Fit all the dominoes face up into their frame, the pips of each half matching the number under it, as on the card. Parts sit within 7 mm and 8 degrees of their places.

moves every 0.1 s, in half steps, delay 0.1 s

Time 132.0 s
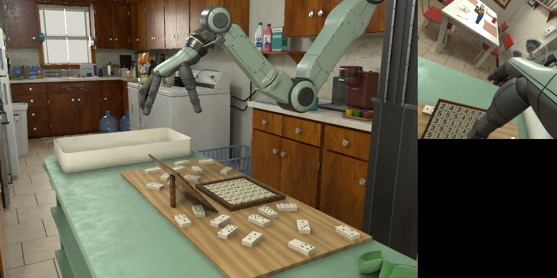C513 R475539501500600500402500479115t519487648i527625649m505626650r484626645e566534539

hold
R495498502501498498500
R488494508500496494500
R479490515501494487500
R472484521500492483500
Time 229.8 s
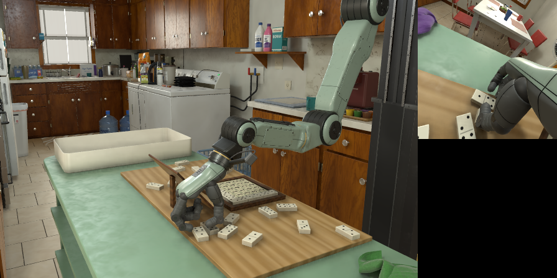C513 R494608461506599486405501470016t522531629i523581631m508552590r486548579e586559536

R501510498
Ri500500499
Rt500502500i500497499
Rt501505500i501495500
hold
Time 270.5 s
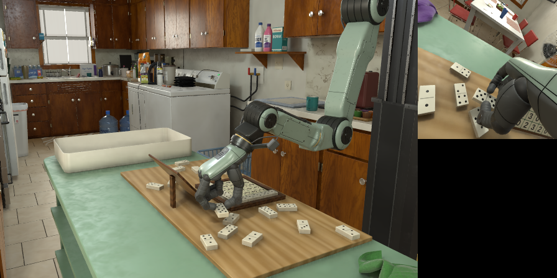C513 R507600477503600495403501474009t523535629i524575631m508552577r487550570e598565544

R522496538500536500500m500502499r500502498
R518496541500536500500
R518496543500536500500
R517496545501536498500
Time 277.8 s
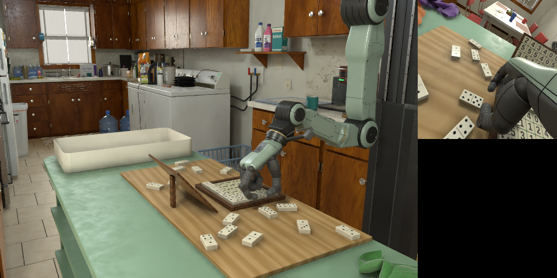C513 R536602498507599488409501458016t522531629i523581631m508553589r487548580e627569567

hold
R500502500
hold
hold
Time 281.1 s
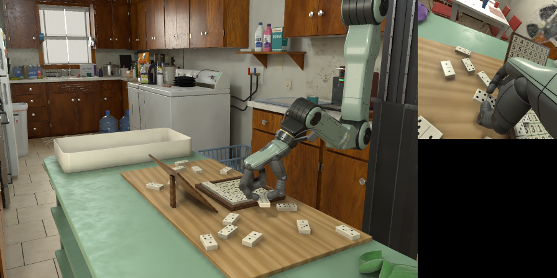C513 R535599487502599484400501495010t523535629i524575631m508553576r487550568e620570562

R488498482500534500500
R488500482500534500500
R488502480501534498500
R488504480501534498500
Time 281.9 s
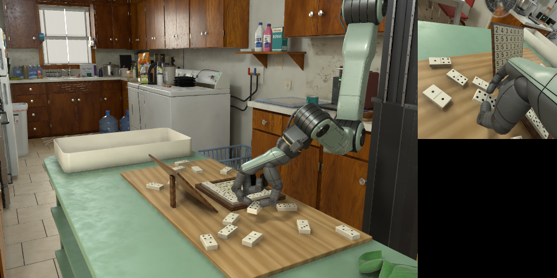C513 R529600479494599486412501547010t523535629i524575631m508554576r487552568e609567546

R489516485501528498500
R492524488501522498500
R495528490500516500500
R496528494500510500500
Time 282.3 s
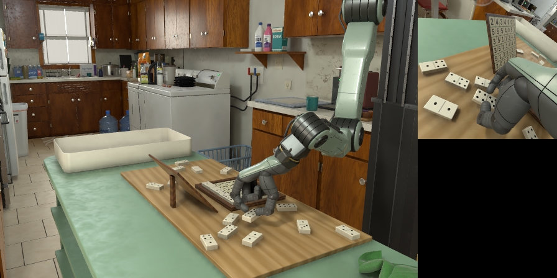C513 R527605476492599488423501563010t523535629i524575631m508554576r487552568e605565538

R498526499
R500516500
Rt500503498i500496498
R502498501t500501499i500499499
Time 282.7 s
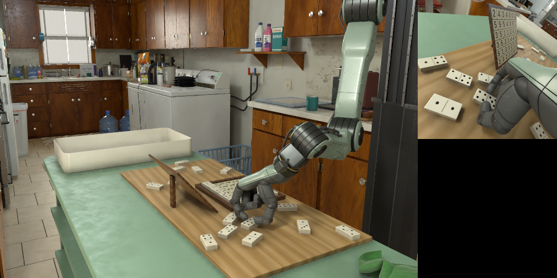C513 R527609475491599488425501566010t523535629i524575631m508554576r487552568e604564537

R502494501t500499500i500501500
R500486500
R500480500t500498500i500501500
R499486502t500497500i500505500m500499504r500498504
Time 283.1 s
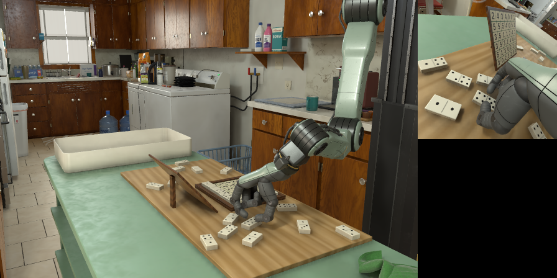C513 R527607475491599488424501566011t522534629i524576631m508554576r487552568e604564537

Rt500497500i499505500m500498508r500497507
Rt500499500m500498509r500497508
Rm500500507r500499507
Rm500501506r500500505
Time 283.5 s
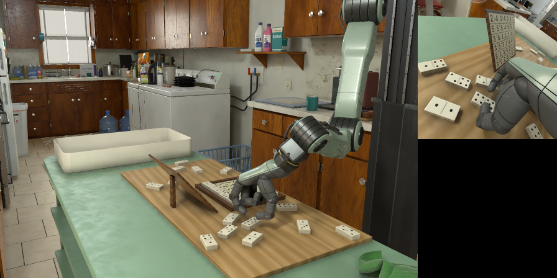C513 R527606475491599488424501566015t522531629i523581631m508552584r487548575e604564537

R500494500500496500500
R498488499500490500500r500500502
R498490499500482500500
R498492499500476500500
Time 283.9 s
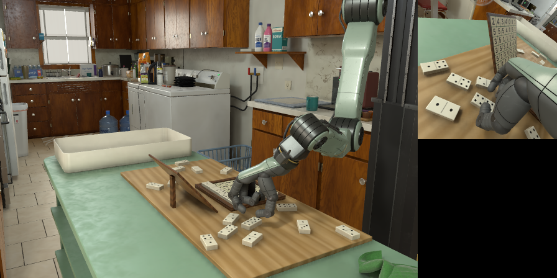C513 R526604475492599487421501561016t522532629i523581631m508553589r487549579e604565537

R498492499499472502500
R498494499499468502500
R498496499500464500500
R496496499500462500500
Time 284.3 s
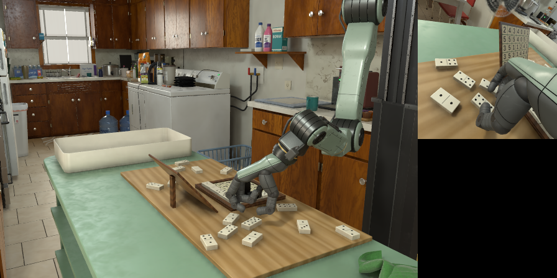C513 R526603475495599486409501541016t522532629i523581631m508553589r487548580e607566542

R496498499500462500500
R496498499500464500500
R496498499498464499500
R496496499497464501500
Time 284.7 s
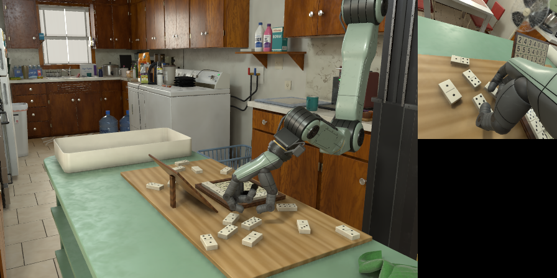C513 R526602474499599486401501513016t522532629i523581631m508553589r487548580e609567547

R496498499499462502500
R498498499500462500500
R496498499500464500500
R497500497500464500500
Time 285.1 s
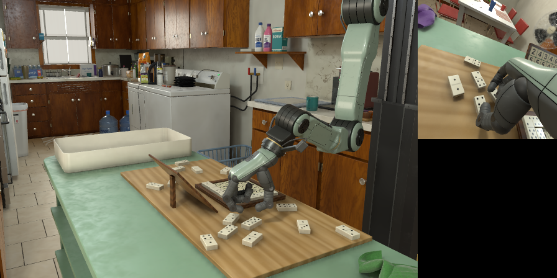C513 R525602474503599486401501484016t522532629i523581631m508553589r487548580e610568551

R497500497498464499500
R496500499498464499500
R496500499500464500500
R497500497500462500500
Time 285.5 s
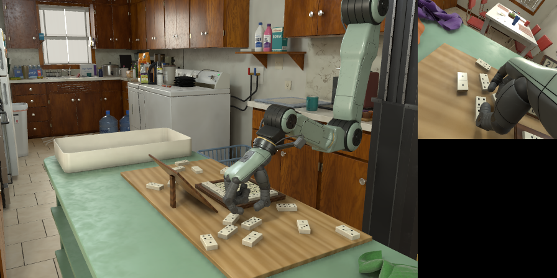C513 R525602473508599487410501457016t522532629i523581631m508553589r487548580e609568552

R497498497500462500500
R497498497500464500500
R499500497500464500500
R499500497500462500500
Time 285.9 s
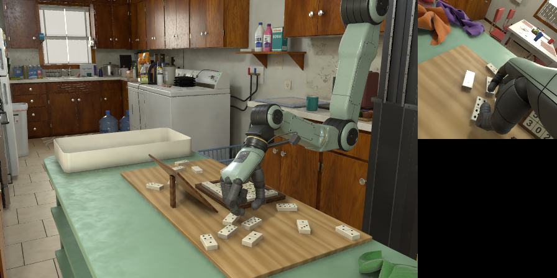C513 R524602473511599490426501433016t522532629i523581631m508553589r487548580e605568551

R496500499500462500500
R497500497500464500500
R497500497498464499500
R499500497498464499500
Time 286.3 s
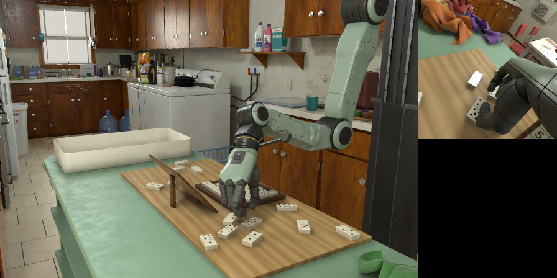C513 R524602472513599494449501414016t522532629i523581631m508553589r487548580e599566549

R497500497500464500500
R497500497501462498500
R499500497501462498500
R500500496500464500500
